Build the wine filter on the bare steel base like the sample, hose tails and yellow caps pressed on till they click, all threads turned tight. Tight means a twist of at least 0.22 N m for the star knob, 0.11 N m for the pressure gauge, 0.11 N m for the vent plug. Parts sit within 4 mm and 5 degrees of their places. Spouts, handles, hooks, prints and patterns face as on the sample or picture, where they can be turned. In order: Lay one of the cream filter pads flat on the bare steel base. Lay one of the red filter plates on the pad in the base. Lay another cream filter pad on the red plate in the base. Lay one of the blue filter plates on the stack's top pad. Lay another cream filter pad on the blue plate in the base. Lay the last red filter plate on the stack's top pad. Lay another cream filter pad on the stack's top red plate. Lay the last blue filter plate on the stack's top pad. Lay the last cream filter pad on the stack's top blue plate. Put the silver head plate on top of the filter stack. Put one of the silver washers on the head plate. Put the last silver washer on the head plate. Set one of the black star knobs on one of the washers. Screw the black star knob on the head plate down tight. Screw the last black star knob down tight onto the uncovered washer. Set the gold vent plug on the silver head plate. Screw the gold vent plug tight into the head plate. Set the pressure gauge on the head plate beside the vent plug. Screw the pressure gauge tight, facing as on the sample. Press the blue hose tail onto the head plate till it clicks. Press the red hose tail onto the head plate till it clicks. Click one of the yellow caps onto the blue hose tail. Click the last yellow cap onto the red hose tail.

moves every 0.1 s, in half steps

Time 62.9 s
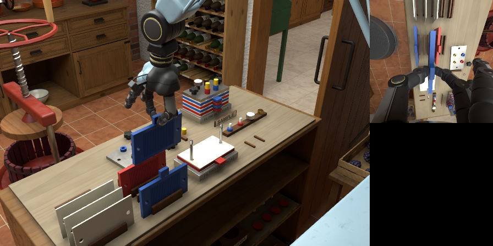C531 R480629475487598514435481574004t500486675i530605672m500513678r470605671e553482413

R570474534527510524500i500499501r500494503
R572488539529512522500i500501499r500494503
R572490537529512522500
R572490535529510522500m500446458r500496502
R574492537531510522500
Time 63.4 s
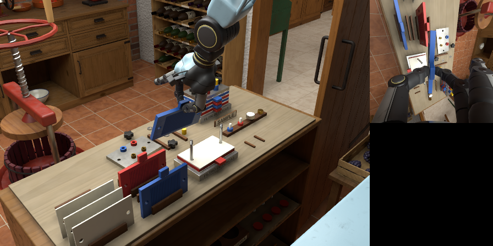C531 R499625485470586540450450570004t500486675i530603674m500513678r470598675e562473402

R574492537531510522500
R570492536531508520500
R570496536533504520500
R568502536533500520500
R558512532531498520500
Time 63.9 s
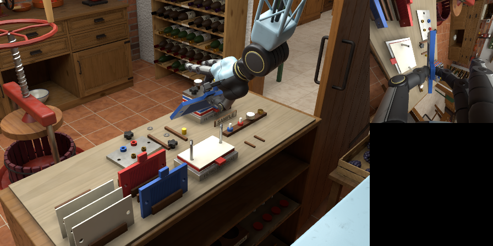C531 R518623495458564564466423554004t500486675i530602674m500513678r470596676e560475403

R547522525529494520500
R533532518529492520500
R525540514527492520500
R521546509525492520500e503588618
R514548507523492517500e526594622
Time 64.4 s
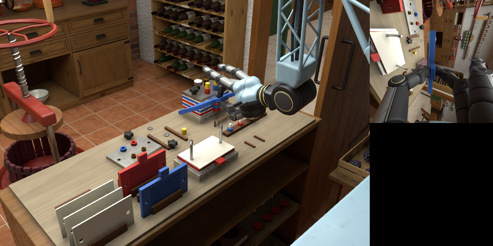C531 R527631500444538574477408530004t500486675i530602674m500514678r470596676e557492429

R510550505523490517500e539602619
R504552502521490517500e543610611
R500554500519492519500e546614601
R500554500519494519500e538618591
R502556500519494517500e523622578
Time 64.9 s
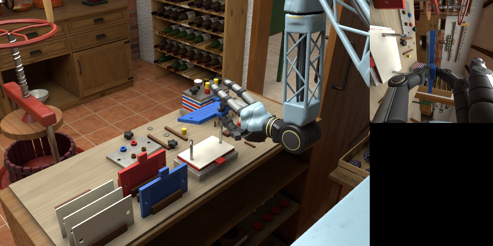C531 R528645501435515575490401511004t500486674i530602674m500514678r470596676e568520457

R500556500519494517500
R500556498519494517500e524622560
R500548498515498515500t500534479m500445457r500499500e543606549
R502536500511500513500e554582535
R500518498507498508500e539550520
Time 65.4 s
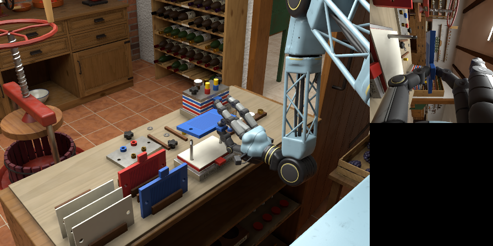C531 R529658501433495574503400496004t500486674i530602674m500514678r470595676e577549471

R498506498
hold
hold
R502498500
hold
